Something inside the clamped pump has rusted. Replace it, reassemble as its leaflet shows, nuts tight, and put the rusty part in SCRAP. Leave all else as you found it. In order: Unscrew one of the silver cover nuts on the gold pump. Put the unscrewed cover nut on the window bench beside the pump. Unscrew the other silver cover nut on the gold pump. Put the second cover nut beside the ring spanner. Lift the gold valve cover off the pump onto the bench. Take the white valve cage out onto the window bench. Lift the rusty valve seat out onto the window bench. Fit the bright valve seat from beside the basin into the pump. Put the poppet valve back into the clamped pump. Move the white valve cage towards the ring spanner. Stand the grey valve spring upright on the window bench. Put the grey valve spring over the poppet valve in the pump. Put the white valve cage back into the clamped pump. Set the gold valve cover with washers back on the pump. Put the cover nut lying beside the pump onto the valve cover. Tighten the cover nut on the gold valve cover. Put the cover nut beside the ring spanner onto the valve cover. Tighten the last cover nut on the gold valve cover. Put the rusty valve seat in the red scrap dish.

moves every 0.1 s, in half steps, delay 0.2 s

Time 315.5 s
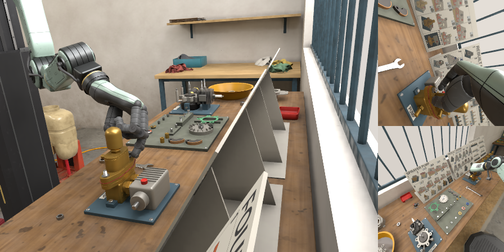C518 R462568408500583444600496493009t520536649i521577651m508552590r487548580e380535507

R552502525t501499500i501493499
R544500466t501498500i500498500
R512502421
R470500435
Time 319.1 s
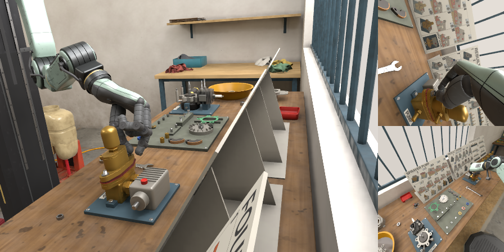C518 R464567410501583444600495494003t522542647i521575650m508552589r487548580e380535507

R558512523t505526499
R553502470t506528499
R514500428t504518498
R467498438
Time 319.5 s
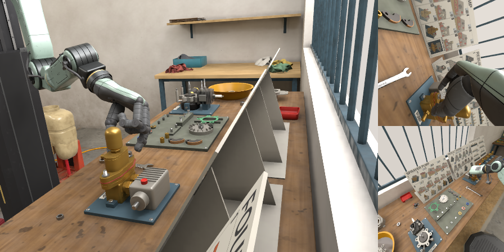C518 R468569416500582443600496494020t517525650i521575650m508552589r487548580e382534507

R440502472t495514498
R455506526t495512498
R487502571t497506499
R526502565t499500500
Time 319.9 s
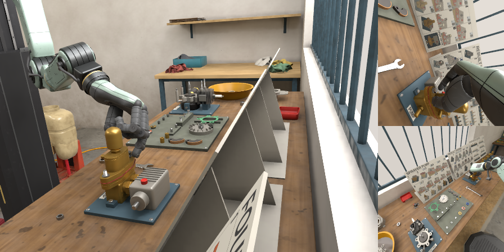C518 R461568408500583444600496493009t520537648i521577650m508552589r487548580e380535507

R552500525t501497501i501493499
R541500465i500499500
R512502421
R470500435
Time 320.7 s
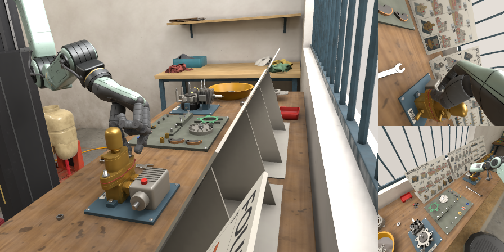C518 R462568409499583444600496493004t527541648i521577651m508552589r487548580e380535507

R554502533t499500500i501491498
R545498474t501501500i500498499
R512502423
R471502432
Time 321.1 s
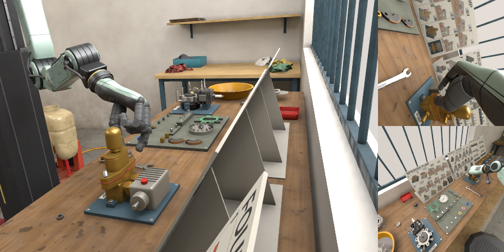C518 R468568417500582443600496494008t518537649i521575650m508552589r487548580e382534507

R440510463t491506499
R456508523t493507498
R488502573
R525500568t499501500
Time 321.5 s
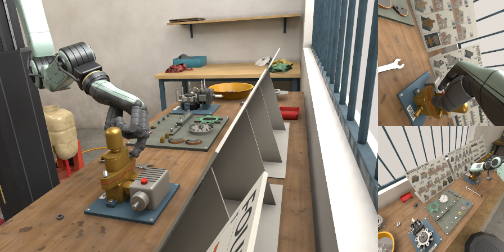C518 R462568407500583444600496493009t521536649i521577650m508553589r487548580e380535507

R553500527t501499500i501493499
R544502466i500499500
R512502421t501499500
R470500435
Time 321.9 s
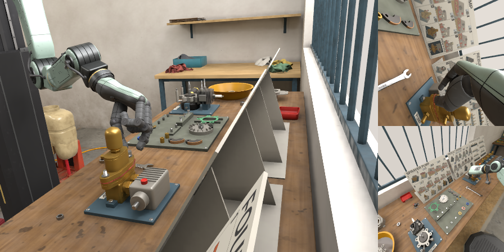C518 R469568417500582443600496494007t519538648i521575650m508552589r487548580e382534507

R440510461t490500501
R450514504t481495502
R485508561
R527502567t498500500
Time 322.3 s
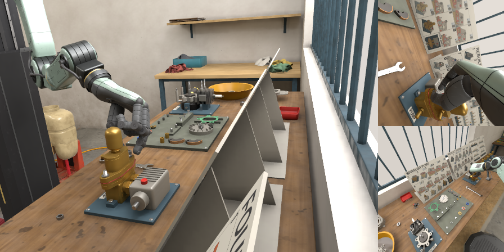C518 R461568408499583444600496493008t522537648i521576650m508552589r487548580e380535507

R554498533i501492499
R546498469t502500500i500498500
R511502421
R469502433
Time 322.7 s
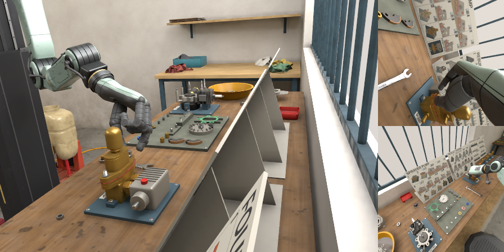C518 R468568417500582443600496494008t518537648i521575650m508552589r487548580e382534507

R444506465t491507499
R457506527t494509499
R489502575t495505499
R526502565t499501500
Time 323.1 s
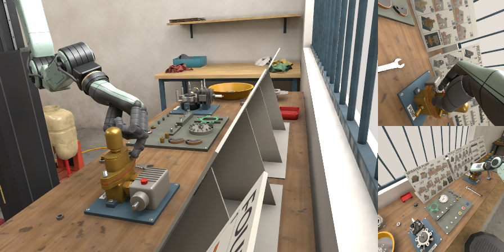C518 R461568408500583444600496493010t520536649i521577651m508552589r487548580e380535507

R553500523t501499500
R543500464
R512502421
R470500437t499500500
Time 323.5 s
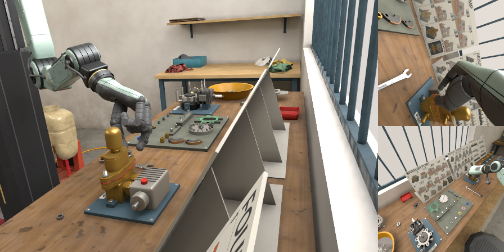C518 R468568417500582443600496494006t518538648i521575650m508552589r487548580e382534507

R440512463t490501501
R453512507t483498501
R486506565t496500500
R528502569
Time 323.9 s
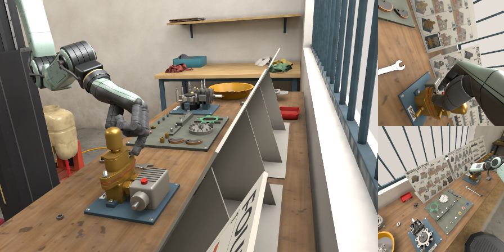C518 R461568408499583444600496493008t521537649i521576651m508552589r487548580e380535507

R555498535t501500500i501491498
R544498470t501500500
R511502419t501500500i500500499
R471502432i500501500
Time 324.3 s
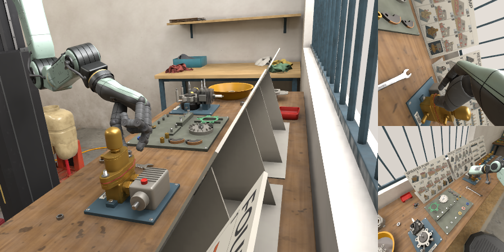C518 R468568417500582443600496494007t518537649i521575650m508552589r487548580e382534507

R440510463t491504500
R456510510t487502500
R488504568t496501499
R528500569
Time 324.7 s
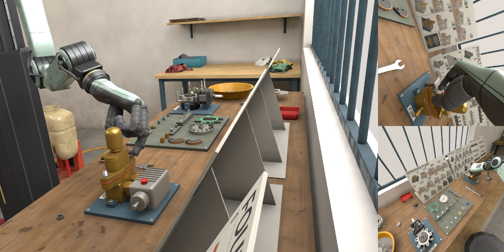C518 R461568408500583444600496493009t521537649i521577650m508553590r487548580e380535507

R553500532t500499500i501491499
R546500469t501500500i500498500
R513502420
R470500435
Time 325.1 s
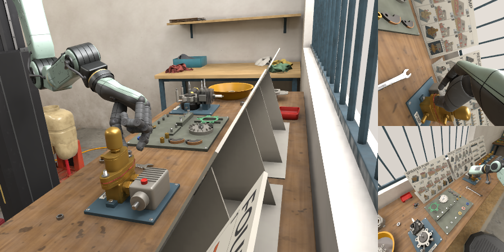C518 R468568417500582443600496494008t519537649i521575650m508552589r487548580e382534507

R438512463t491501501
R453514507t486495502
R488506564t493499500
R528502569t497500500
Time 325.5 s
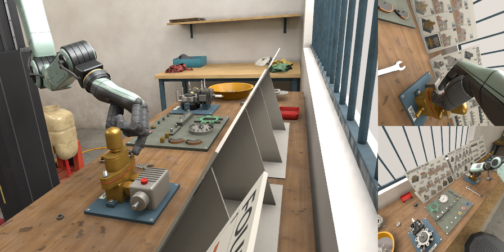C518 R461568408499583444600496493008t523537649i521576650m508552589r487548580e380535507

R554498533i502491498
R544498470i500498500
R512502421
R471502434
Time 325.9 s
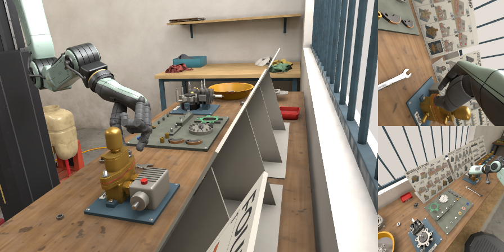C518 R468568417500582443600496494008t519536649i521575650m508552589r487548580e382534507

R441510464t491504500
R456510515t488504499
R489504570
R528502569t499500500
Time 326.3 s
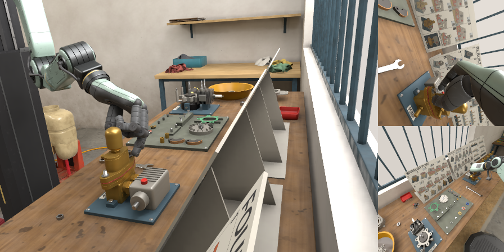C518 R461568408500583444600496493009t521536649i520577651m508552589r487548580e380535507

R554498529i502491498
R545498468i500499499
R514504422
R497502432
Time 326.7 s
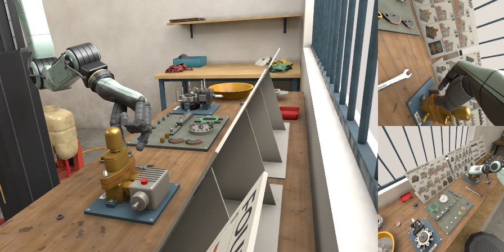C518 R468568417500582443600496494007t519537649i521574650m508552589r487548580e382534507

Rt491504499
R500516465
R500516465t483503500
Rt480504500
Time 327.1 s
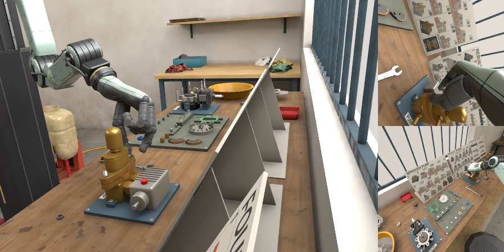C518 R468567410499583445600497493010t536535648i521575650m508553590r487548580e385533503

R497518468t477504500
R476524458494496496500t474504500
R448532450491494495500t472504500
R455534480t469499500
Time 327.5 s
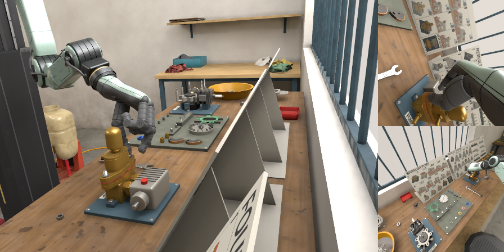C518 R468567410499584446600497493007t538537647i521575650m508553590r487548580e384533503

R489520544t483501498
R524512555i501495499
R555510531t501501500i501494499
R548506475t510499502i501495500
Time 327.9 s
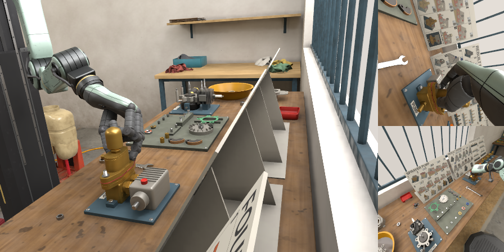C518 R462570411502582442600494494008t507539647i520579651m508553590r487548580e379535509

R517500425500498500500t511503501i500499500
R476508430t511514499
R448518459t501522497i499501500
R457524506t494518496
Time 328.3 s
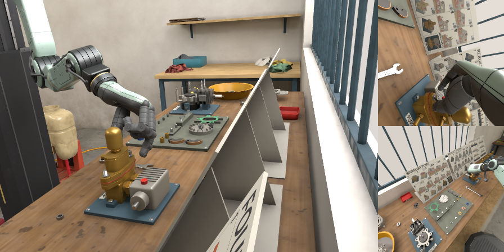C518 R468568407499582442600496493022t525522651i521574650m508552589r487548580e384533503

R486526549t491509498i500501500
R523516549t494503499
R551510526t497501500i501496499
R545506474t499499500i501496499
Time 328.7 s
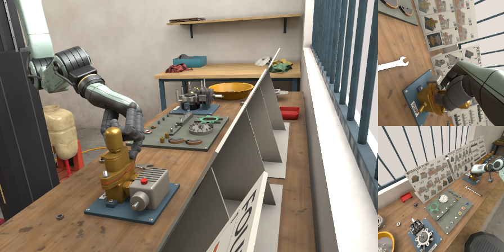C518 R462570411501581442600495494002t520544647i520579651m508553590r487548580e379535509

R520504426i500499500
R482512427t501514498
R450520461t497522497
R459526505t491520496
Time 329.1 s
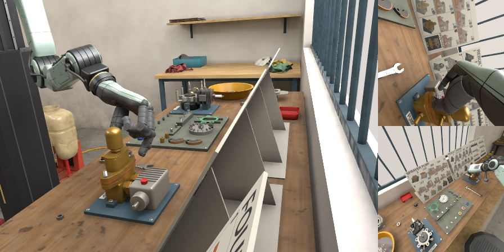C518 R467568407499582442600496493021t526524650i521575650m508552589r487548580e384533503

R487526547t488510498
R524516546t491504499
R552510525t498498501i501494499
R546508476t502495501
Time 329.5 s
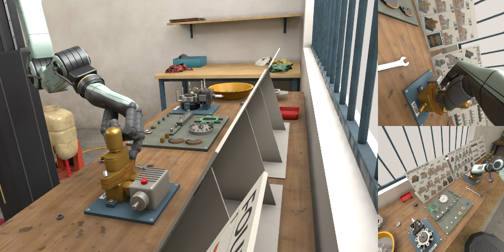C518 R462570411501581442600495494000t517546646i520579651m508552589r487548580e379535509

R521504428t507502500i500499500
R482510429t505512498i500501500
R450520461t499520496
R457526506t492518496
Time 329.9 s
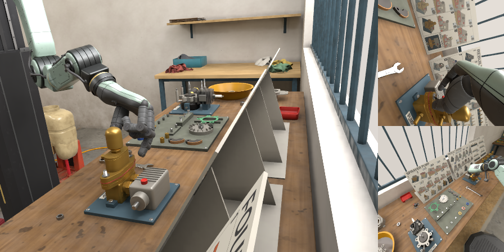C518 R467568407499582442600496493021t526523651i521574650m508552589r487548580e384533503

R486526548t490509498
R523516549t492503500
R552510525t497499501i501495499
R546506476t500496501i501495499
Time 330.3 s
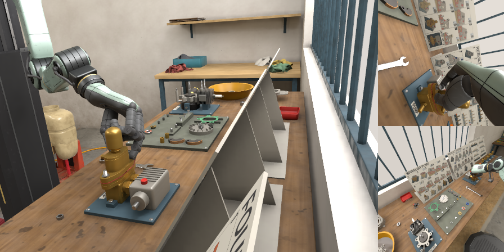C518 R462570411501581442600495494002t519544646i520579651m508552589r487548580e379535509

R518504427t504503500i500499500
R480512428t502512498
R450520461t497520497
R460522508t492518497
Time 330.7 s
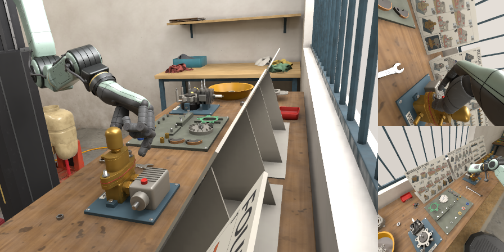C518 R467568407499582442600496493021t526523651i521574650m508552589r487548580e384533503

R488520553t490510498
R524514551t494505499
R552510525t498500500
R545506472t502496501i501496499
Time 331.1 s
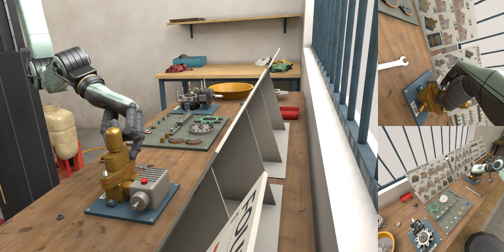C518 R462570411501581442600494495002t518544647i520579651m508552589r487548580e379535509

R520504426t506503500i500499500
R486510428t504512498
R463520455t498520497i499501500
R471526478t492520496
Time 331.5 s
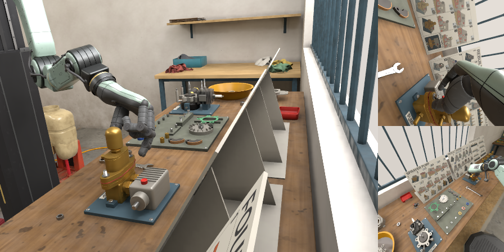C518 R467568407499582442600496493022t526522651i521575650m508552589r487548580e384533502

R492526492t490513498
R504524500t488509498
R509522505498498496500t487508498i500499500
R514518503498510496500t489507498
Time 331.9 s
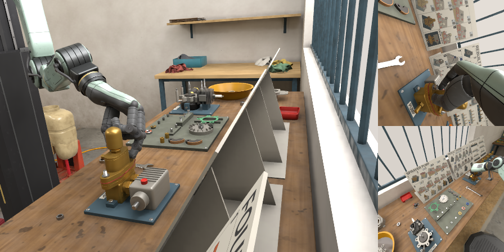C518 R463568407500582443600496494006t526539648i521576650m508553590r487548580e382534505

R517512493499522498500t492507498
R513510490499518498500
Rt496508498
R503508492499500498500t497510498i500501500
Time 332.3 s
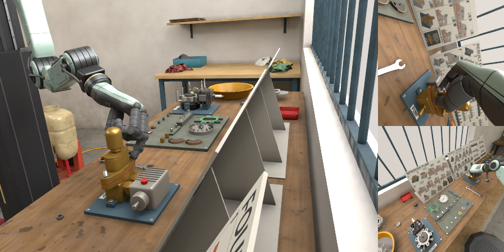C518 R464570408494582443598496482008t517536649i521574650m508552589r487548580e382534506

Rt498510498
Rt500509498i500499500
Rt503510498i501494499m500500499r500500499
Ri501493498m500500496r500500497
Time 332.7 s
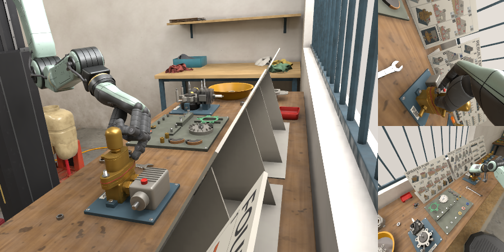C518 R464570408493582443598495480009t516536649i521575650m508552590r487548580e382534507

Rt504509498r500500496
Rm500500496
R504510494m500500497r500501497
Rt502510498m500500497
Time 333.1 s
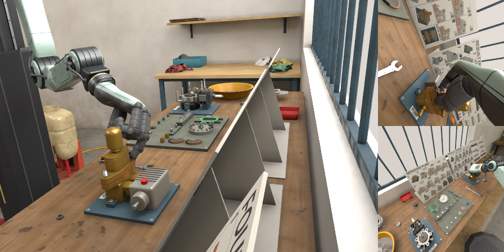C518 R464569408493581442598495481007t518535649i522570649m508553585r487549576e382534507

Rr500501498
Ri500499500
R502510495502492499500
R500506496502484499500
R499506494499482498500
R500506496499480498500
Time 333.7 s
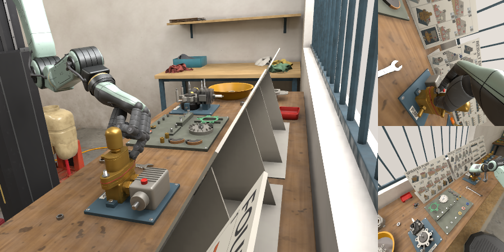C518 R464569408495582443599496484007t518535649i522570649m508553583r487550573e382534506

R502506495500482500500
R503506492501488497500
R503506492501492497500
hold
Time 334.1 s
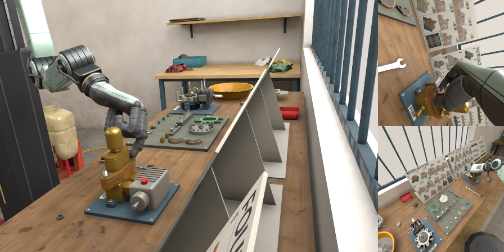C518 R464569408501581442600496496007t521535649i522570649m508553583r487550573e381534505

hold
hold
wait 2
R503502497500500500500
hold
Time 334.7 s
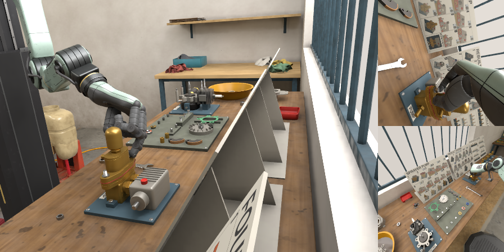C518 R464569408503582442600495498007t522535649i522570649m508553583r487550573e381534505

hold
hold
hold
R505504496502502499500t498508498
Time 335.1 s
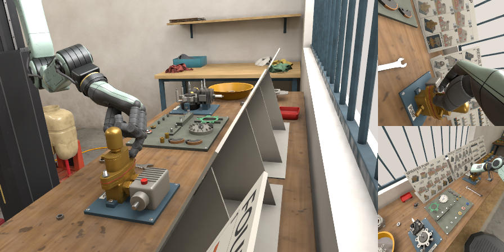C518 R464569408502582442600496497006t522536649i522570649m508553583r487550573e381534505

R504504494504504498500t498506498i500502500m500500503r500499503
R490504491t498503499i499505501m500500506r500499506
R476504495t498502499i499505501m500500506r500499506
R483504531i499503501m500500503
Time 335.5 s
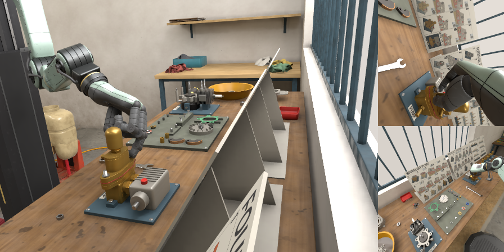C518 R463569408501583444600496495006t522537649i521573649m508552586r487549576e382534505

R502502571500500500500t497498500m500500502
R532500560t499499500
R555498516i501496499
R540500457
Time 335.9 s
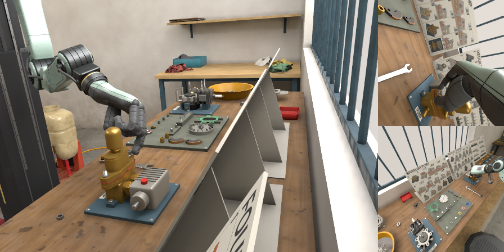C518 R464569417501582443600495495008t519537648i521576650m508552590r487548580e378535511

R504502420502500499500
R462506438
R440518467t490500501
R455518513t485493503
